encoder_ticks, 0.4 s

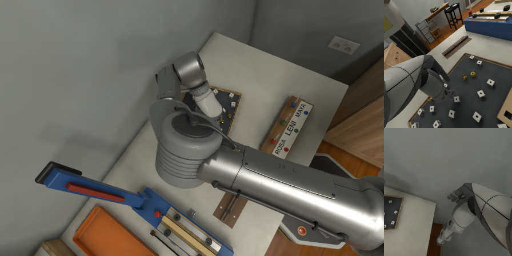R joints 108 49 -65 87 -100 92 -118, 624 -40 461, 0 0 -100, 100 0 0, 104, tips 9 -10 133, 25 112 135, 7 113 135, -11 113 131. L joints 89 52 -115 73 -55 89 31, 561 298 86, 3 14 -99, 100 6 4, 14, tips 15 -30 134, 16 -72 136, 7 -47 80, -11 -43 71. Torso joints 708. Camera 331 442 778, 34 -12 -93, -63 -77 -13
3274,2602,1311,3043,911,3096,702,104,9,-10,133,25,112,135,7,113,135,-11,113,131,3061,2643,740,2880,1427,3065,2399,14,15,-30,134,16,-72,136,7,-47,80,-11,-43,71,708

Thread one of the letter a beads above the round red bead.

3274,2602,1311,3043,911,3096,702,104,9,-10,133,25,112,135,7,113,135,-11,113,131,3009,2615,724,2709,1401,3117,2235,14,16,-30,134,16,-71,136,6,-48,79,-11,-43,71,708
